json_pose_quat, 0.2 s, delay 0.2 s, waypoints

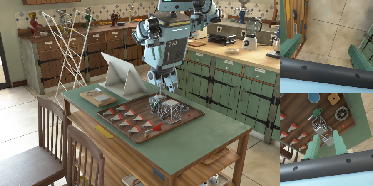R 520 -613 1219, 21 5 -98, 37 92 12, 31. L 360 -65 1306, 0 0 -100, 0 100 0, 110. Base. Camera 1763 -1728 1692, -72 57 -40, 62 79 -1
{"right": {"position": [0.520, -0.613, 1.219], "rotation": [0.098, 0.194, 0.975, 0.044], "gripper": 0.031}, "left": {"position": [0.360, -0.065, 1.306], "rotation": [0.000, 0.000, 1.000, 0.000], "gripper": 0.110}, "base": [0.000, 0.000, 0.000]}

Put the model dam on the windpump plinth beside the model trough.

{"right": {"position": [0.519, -0.612, 1.211], "rotation": [0.099, 0.195, 0.975, 0.047]}, "left": {"position": [0.360, -0.065, 1.307]}}
